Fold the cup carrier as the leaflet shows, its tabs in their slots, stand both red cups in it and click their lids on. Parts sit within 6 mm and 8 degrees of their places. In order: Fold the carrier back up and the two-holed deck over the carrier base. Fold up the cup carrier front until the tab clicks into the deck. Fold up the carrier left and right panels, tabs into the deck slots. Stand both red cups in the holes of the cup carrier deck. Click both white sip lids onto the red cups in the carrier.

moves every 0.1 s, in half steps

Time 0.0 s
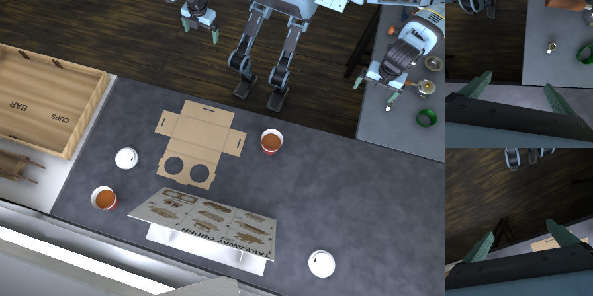C570 R468758461499600500588501453110e410715509 L618760398500600500588500453110e667709457

hold
B503499501
B512496504
B523492509
B534488513
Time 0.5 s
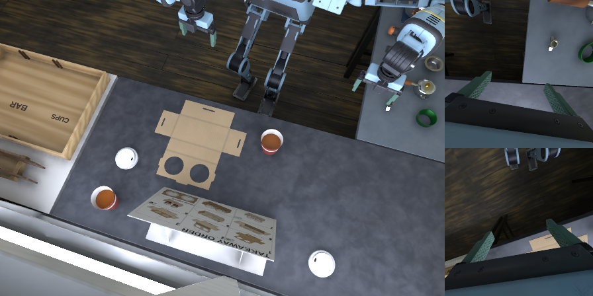C570 R465757455499600500589501454110e407715504 L616760395500600500589500455110e664709455

B544485517
B552483520
B557481522
B560480522
B561480523
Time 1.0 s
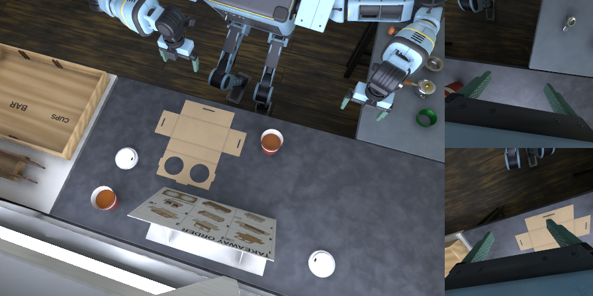C570 R449758426499600500592501461110e388715473 L604760378500600500592500462110e649709443

B560481523
B556482521
B549484519
B541486516
B531490512
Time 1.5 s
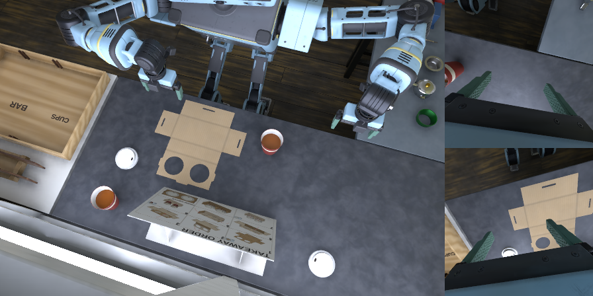C570 R436758399499600501595501468110e372715439 L594760362501600500595499469110e634709430

B521493508
B509497504
hold
hold
Le503508499 B501500500
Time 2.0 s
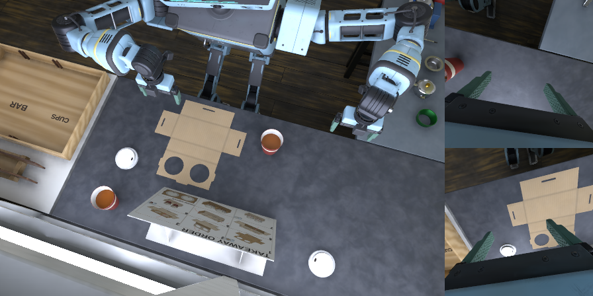C570 R436758396499600500595501469110e370715433 L594760361500600500595500470110e631709427

Le507528495
Le509542491
Le507542488
Le506540490
Le504536489
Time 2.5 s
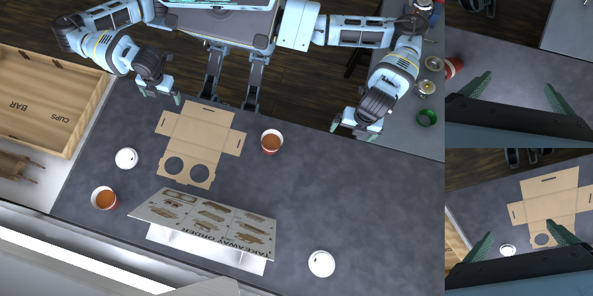C570 R435758395499600500595501469110e369715433 L594760360500600500595500470110e633718425

Le503532490
Le502528492
hold
L500498500e501518494
Le501520494
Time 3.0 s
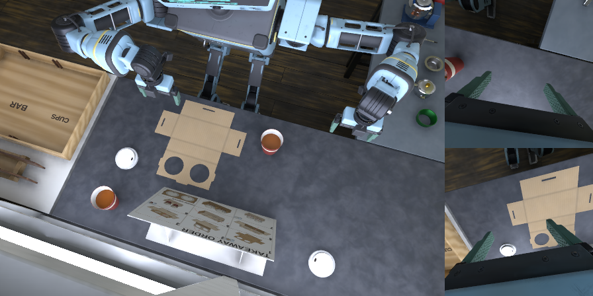C570 R435758395499600500595501469110e369715432 L594760360500600500595500470110e634725423

hold
Le499512493
hold
Le501514494
hold
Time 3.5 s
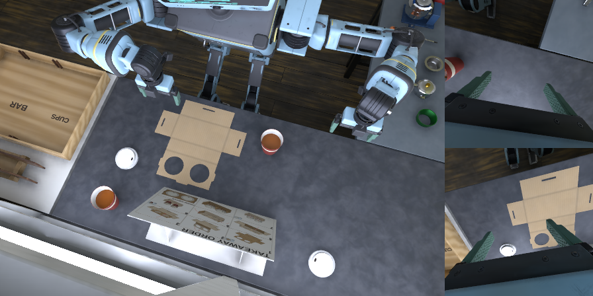C570 R435758395499600500595501469110e369715432 L594760360500600500595500470110e634728421

Le501514494
L500500500
hold
Re498500499 Le498510495
hold
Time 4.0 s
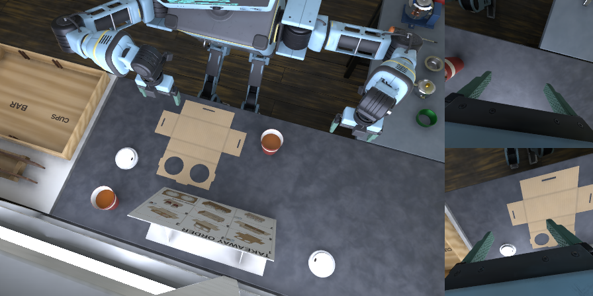C570 R435758395499600500595501469110e369715432 L594760360500600500595500470110e633731420

hold
Re498500499 Le500508496
R501502498 L489500499500500500460
R504504497497500501500 L472498493498500499460
R508508498495500502500 L446502490498500499460
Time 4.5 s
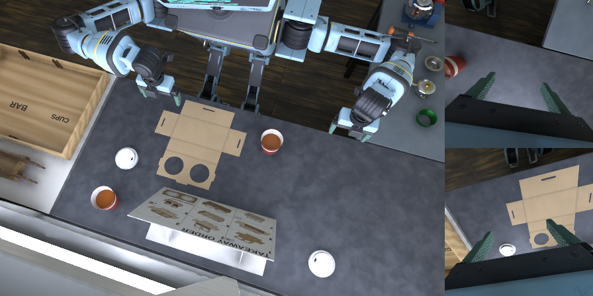C570 R436758395499600499595501469110e370715432 L589760359501600499595499470087e633732418

R510512499495500502500 L419502485500500500465
R514516496492500502500 L401502481499500502500e468482430
R515518494489500503500e505498496 L391502478e463474427
R517520494486500504500 L390504480e457472426
R522524494485500506500 L390502480497502501500e447474422
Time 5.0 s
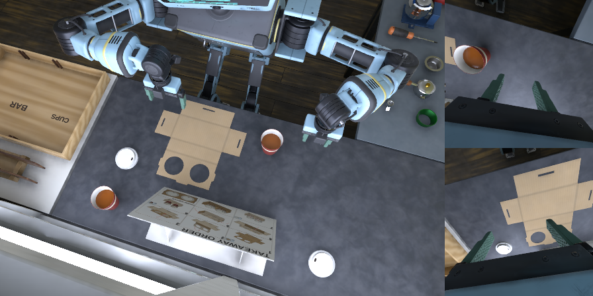C570 R440763394496599489595501469110e371715430 L562761354500600498595499470059e624727399

R524526493484500505500 L390502480e442478424
R525528491484500505500 L390502480e435476427
R525528491481500505500 L390502480498500503500e429480431
R527528492481500505500 L391504478496500503500e424484435
R528528491481500505500 L391508478
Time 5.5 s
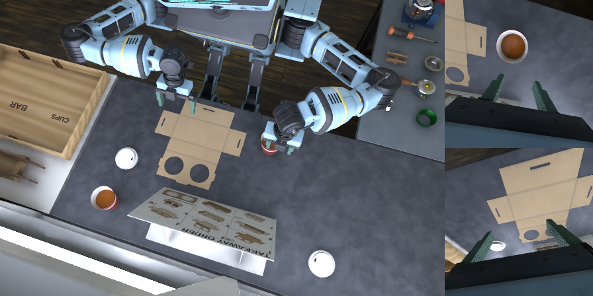C570 R447771391491596473595501469110e376716424 L532762348500600496595499469059e604721379

R527530492483500506500 L391512478
R525528491484500505500 L391514478496500503500
R527528492482500504500 L394520477
R527528492481500505500 L394524477e404496463
R527526492481500505500 L395530476
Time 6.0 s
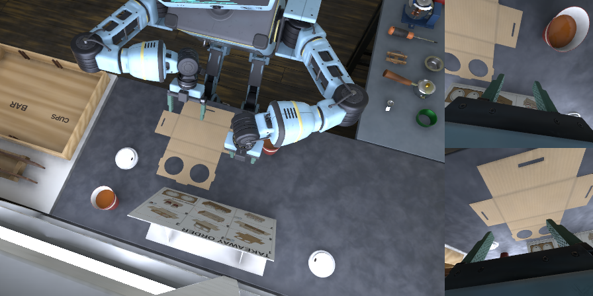C570 R455778389486589457595500469110e385718416 L502767342499600495595499469059e579720366

R526526490481500505500 L396534477497502501500
R527528492483500506500 L399540476496502503500
R526528494483500506500 L402544475
R524526493484500505500 L403548476
R523522492484500505500 L403550476497500501500
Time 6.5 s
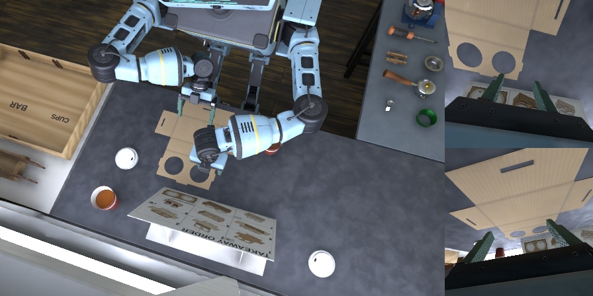C570 R462786387481580443595500469110e397722408 L475778335498600494595500469059e552725361

R520520493486500504500 L404552474
R516516495489500503500 L409554474497500501500
R514512496492500502500 L411552475496500503500
R513510498492500502500 L425544479
R510510499495500502500e523494492 L445532483
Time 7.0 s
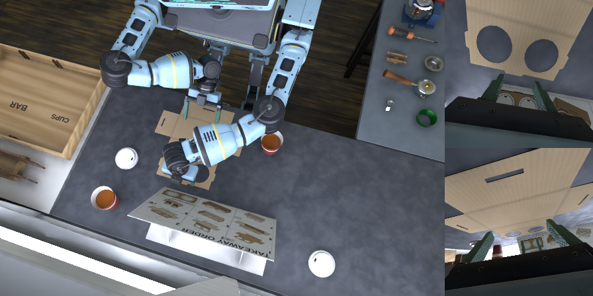C570 R466789386479574436595500469110e405725405 L451791329498600492595500469059e524734366

R505506498497500501500e518486496 L467518489
Re503492499 L488508493
hold
hold
hold
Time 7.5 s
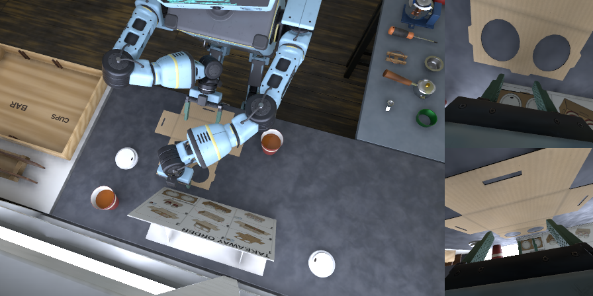C570 R466790385479573435595500469110e407724404 L449793328497600492595500469059e518736369

L500498500
hold
hold
L499498502
hold
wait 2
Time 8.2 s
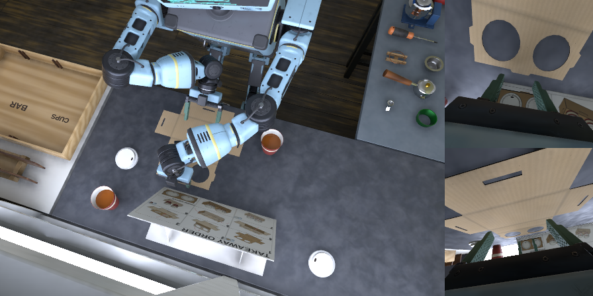C570 R466790385479573435595500469110e407724404 L448793328497600492595500469059e518735369

R500524500499498502500 L499518493500496500500
R499546502 L500536488500492500500
R500546500 L499536493
R500532500 L500524500500496500500
R500524500 L503514506
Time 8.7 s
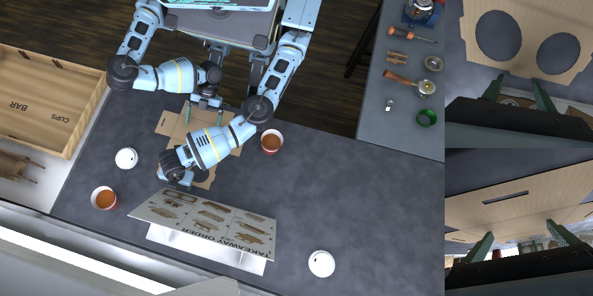C570 R466798386479573435595500470110e409729403 L448799327498600492596500473059e516739370

R500520500 L504510509e509496496
R500518500 L503506511
L505506512
L503504511501498498500
L501500510503498495500
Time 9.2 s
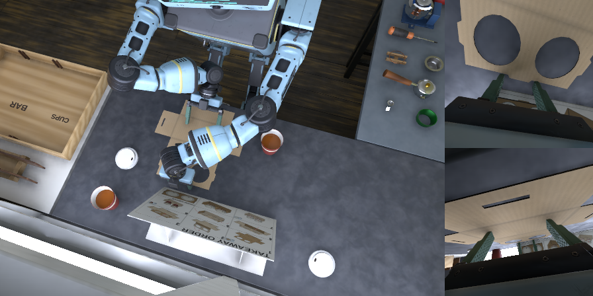C570 R466799386479572433595500470110e409730403 L449800328498599490596499473059e519738368

R498518499 L501498510501498489500
L500494509498500483500
L500494509499508486500
L499492511502516492500
L500490509505512503500
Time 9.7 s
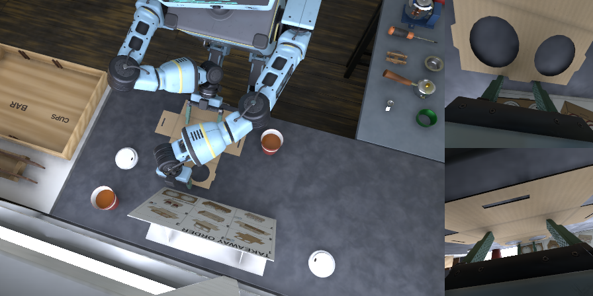C570 R466799386479572433595500470110e409730403 L449798329506599487594490468060e514737371

L500490512509504509500
L502488513509500512500
L503484515508500511500
L505478516506498506500
L505472519504498500500
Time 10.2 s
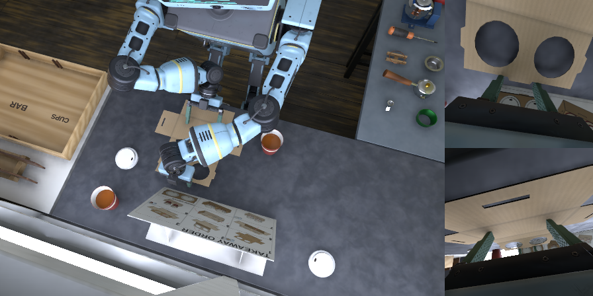C570 R466799386479572434595500470110e409730403 L449793330497599490595500469060e521735367

L504468521505500498500
L505464524508502498500
L507460529508500498500
L509458533508500498500e512468495
L509458537509502496500e513468498
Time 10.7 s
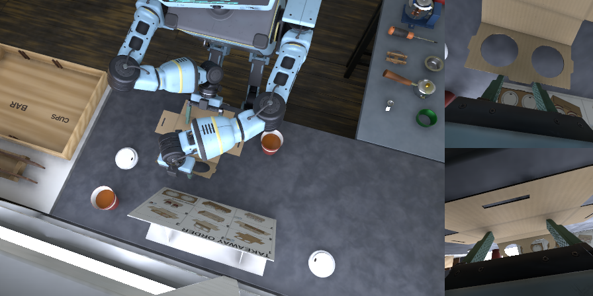C570 R466799386479572433595500470110e409730403 L451782336498600494595500469060e524729366

L512458541511500497500e514478496
L513464542511500497500
L514474540509500496500
L514486540509500496500
L513494539511500497500
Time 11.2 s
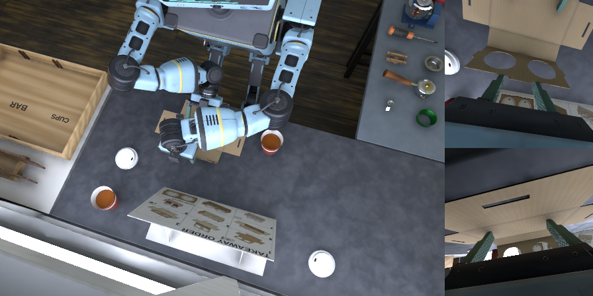C570 R466799386479572433595500470110e409730403 L455774347501600501595499469059e528725365

L511514534516500495500
L510532531522500494500
L512534536527500492500
L516524545531500490500
L517522555531500490500e498522499
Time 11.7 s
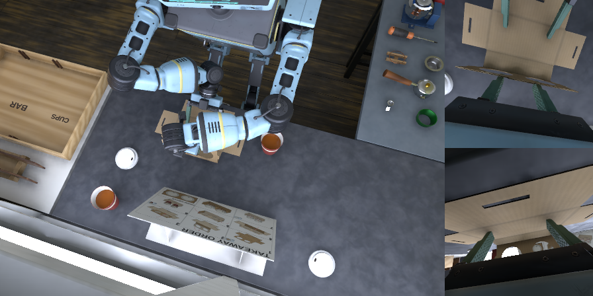C570 R466799386479572433595500470110e409730403 L458779358507597522595500469059e528731365

L520522564529500489500
L521524565523500492500
L520528564516500495500
L519532561510500499500
L516532553
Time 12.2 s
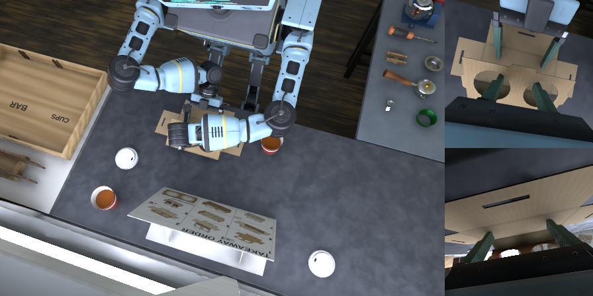C570 R466799386479572434595500470110e409730403 L464786375513591539595500469060e533738364

L510520531
hold
hold
hold
hold
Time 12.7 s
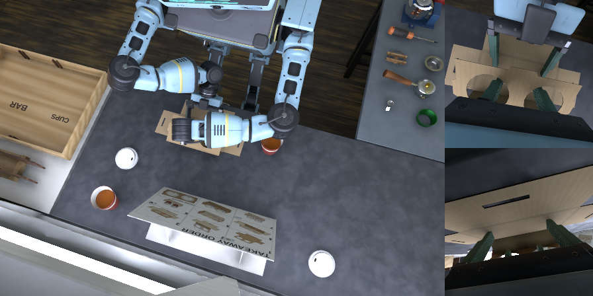C570 R466799386479572433595500470110e409730403 L465789379513591540595500469060e534740363

L505518516e510504499
L512534532501498498500e510514499
L512538532e512520500
L507536524e509520500
L504530514e506516501
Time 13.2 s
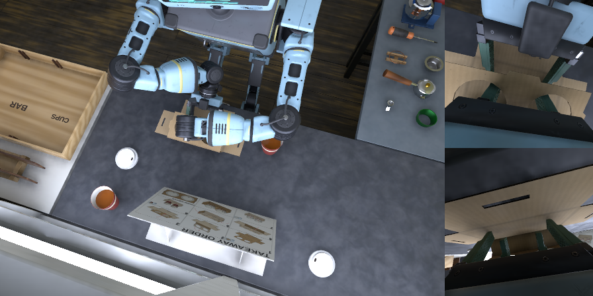C570 R466799386479572433595500470110e409730403 L467796385514591540595499470060e537744363

R498516499 L503524504e502512501
R501502507 L501520498
R502484517504500497460 L499516497
R500450532504502497500e510444503 L499516497
R491424545505506498500e511404509 Le502506501
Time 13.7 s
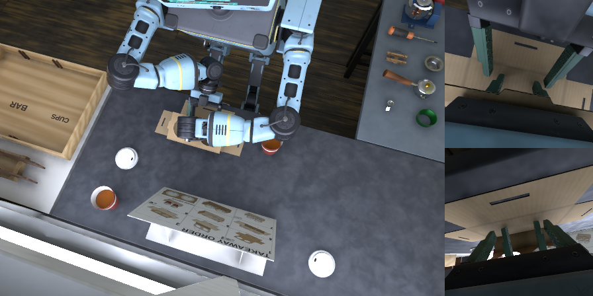C570 R466794390479573435595500469091e410725403 L468799386514590541595499470060e537745363

R459424553516522495500e475406525
R422434557529538493500e425438541
R401440555534546492500e395460556
R398444548536550488500
R410454530538554482500
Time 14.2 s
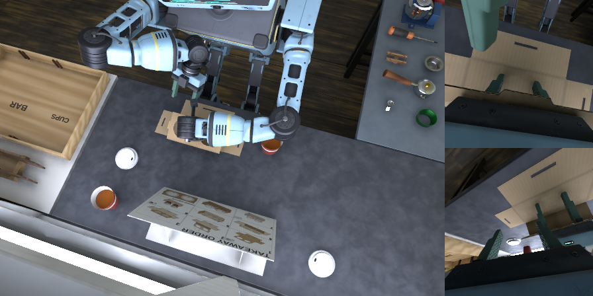C570 R447776404468587463580504440070e391709415 L468799386514590541595499470060e537745363

R425466511536558472500
R441476495534562464500
R453484485533562461500
R464490475531562460500e447526555
R468492466530562462500e461528542
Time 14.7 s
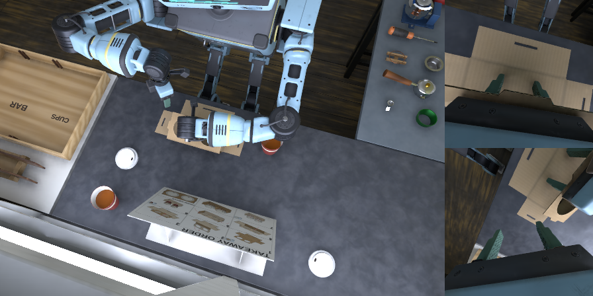C570 R432770403491599507538510408070e368715434 L468799386514590541595499470060e537745363

R478496458529562461500e469536531
R489502446525560459500e479544518
R503516417516558459500e490552501
R516530392505554459500e504552484
R527536389500548463500e509550480
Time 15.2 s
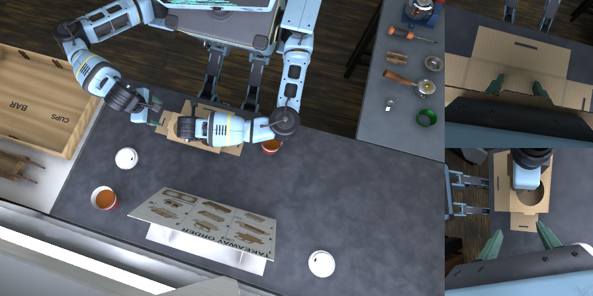C570 R431773385537591518490523403070e364728436 L468799386514590541595499470060e537746363

R530534400497540469500e516540475
R526530425499530477500e514532478
R518516448497520485500
R510510474498510492500
hold
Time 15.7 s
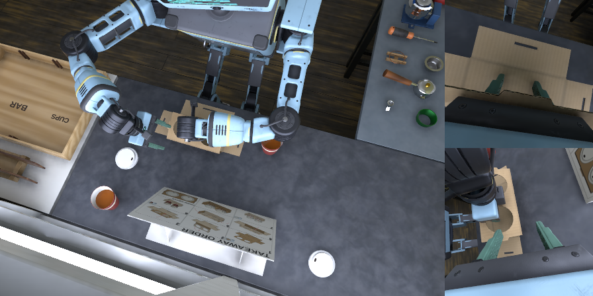C570 R436779367557582505470526408070e367735432 L468799386514590541595499470060e537746363

hold
R500502500
hold
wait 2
R501502498
hold
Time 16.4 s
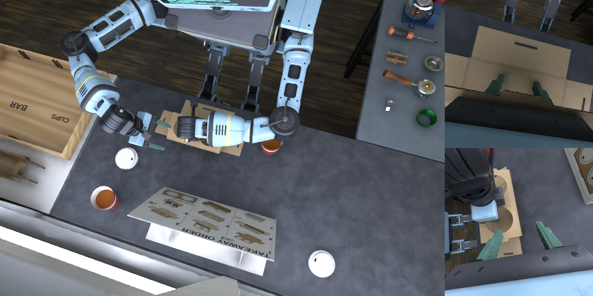C570 R437779367557582504471525408070e367735432 L468799386514590541595499470060e537746363

hold
R498502499
hold
R499514502
R499534506
R501544514502500501500
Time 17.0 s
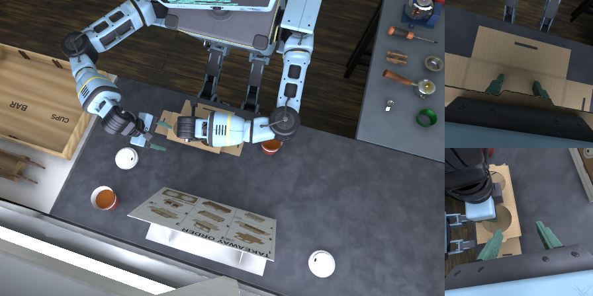C570 R437783368557582504471526408070e367737432 L468799386514590541595499470060e537746363

R505540524
R509530530
R509520533
R510512535
R511508534
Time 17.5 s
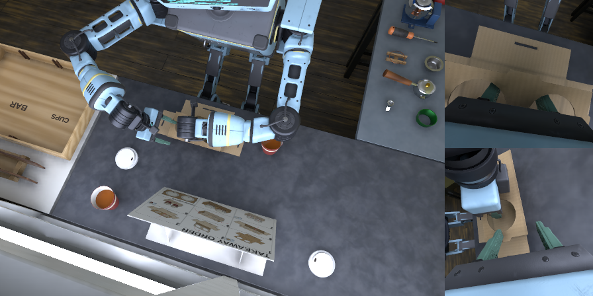C570 R439789377557582505470526408070e364740437 L468799386514590541595499470060e537746363

R509506530
R508504527
R506502522
R505502516
R503502511
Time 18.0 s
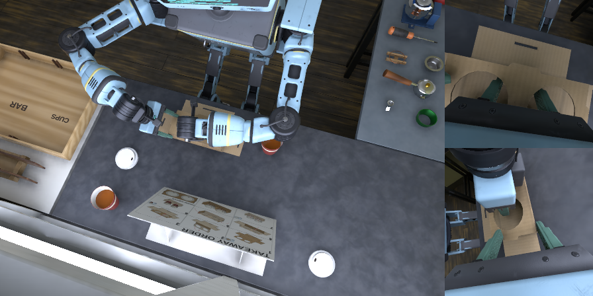C570 R441789383557582504470525408070e362740440 L468799386514590541595499470060e537746363

hold
hold
hold
L501516498502500501494
L501516498503500499500
hold
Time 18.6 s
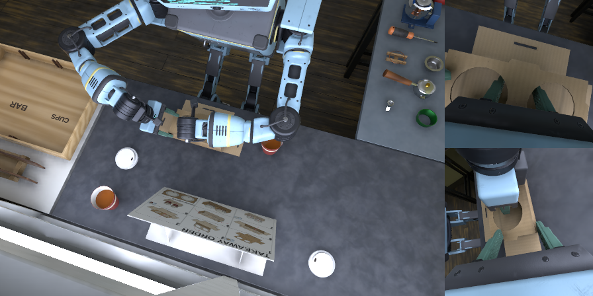C570 R441789384557582505470526408070e361740441 L468799386514590542595499469055e537746363

L498518499500500500494
hold
L500518500500500500494
hold
L500518500500500500494
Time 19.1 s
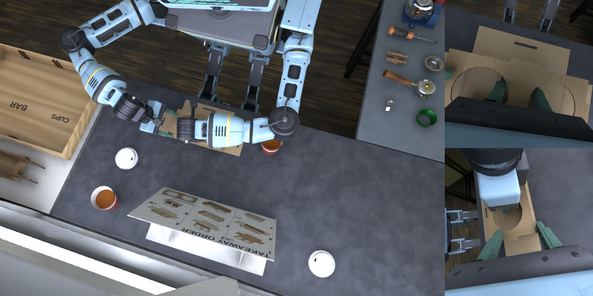C570 R441789384557582505471526408070e361740440 L468799386514589542595499469046e536746363

hold
L500518500500500500494
hold
L500518500500500500494
hold
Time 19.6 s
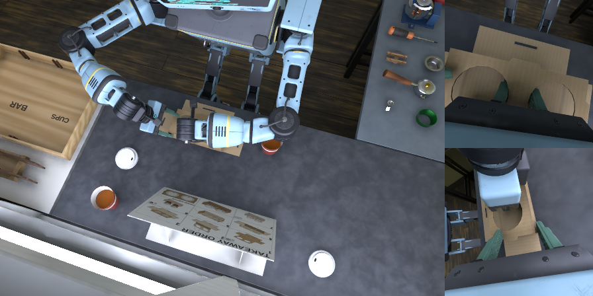C570 R441789384557582505471526408070e361740440 L467799386514589543595499469033e536746363

L502518501499500502494
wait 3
L502516501500500500494
hold
hold
R495484497e498486503
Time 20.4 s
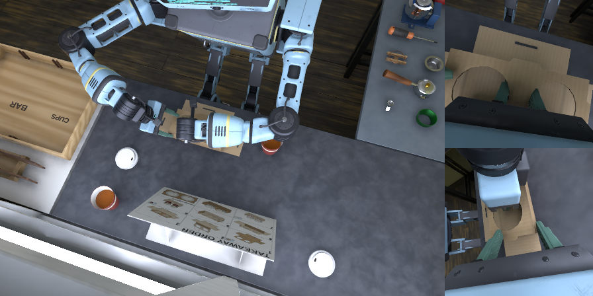C570 R441789384557582505471526408070e362740440 L467799386514590542595500469031e536746363

R487468502500498500494e497480505
R485460526497482505500e490476513 L502520501
R488464559494462510495e489476517 L503522499
R494476593489444517500e490478517
R501494613487430520500e492482514
